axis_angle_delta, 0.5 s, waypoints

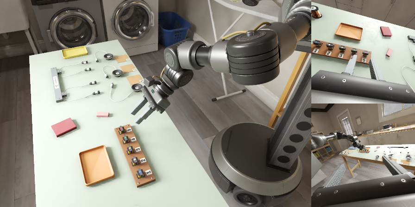R 438 -97 315, 15 98 -14, 99 -15 -3, 110. L 535 587 84, 53 51 -68, 70 -71 0, 37. Camera 258 1101 654, 28 -70 -66, -93 -37 0

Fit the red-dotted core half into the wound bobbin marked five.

right position: 0.1 0.0 0.0; rotation: -0.57 0.48 -0.66 0.1
left position: -2.2 -0.6 1.3; rotation: -0.68 0.73 0.05 7.1; gripper: 10.8
